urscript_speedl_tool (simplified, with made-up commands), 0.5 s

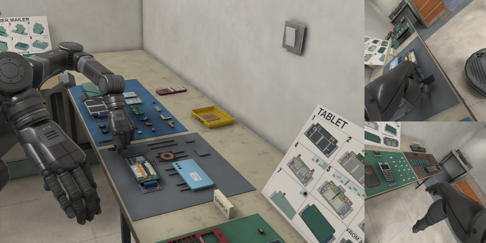R -184 393 538, 0 100 0, 82 0 -58, 96, tips 15 -12 123, 21 106 124, 4 106 125, -13 107 122, -28 104 102. L -203 622 1115, 0 100 0, -38 0 92, 5, tips 17 -32 106, 18 -61 107, 6 -43 67, -10 -41 60, -21 -40 54. Base. Camera 647, 1 42 91, 100 -2 0

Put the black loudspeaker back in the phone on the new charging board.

right: speedl(in_tool([0.000, 0.002, 0.001, 0.00, 0.00, 0.00]), a=5)
right: rq_move(0)
right: set_thumb([0.000, 0.000, 0.000])
right: set_index([0.000, 0.000, 0.000])
right: set_middle([0.000, 0.000, 0.000])
right: set_ring([0.000, 0.000, 0.000])
right: set_little([0.000, 0.000, 0.000])
left: speedl(in_tool([-0.043, -0.183, -0.025, 0.00, -0.04, -0.03]), a=5)
left: rq_move(249)
left: set_thumb([0.000, 0.000, 0.000])
left: set_index([0.000, 0.000, 0.000])
left: set_middle([0.000, 0.000, 0.000])
left: set_ring([0.000, 0.000, 0.000])
left: set_little([0.000, 0.000, 0.000])
set_base([0.000, 0.000, 0.000])
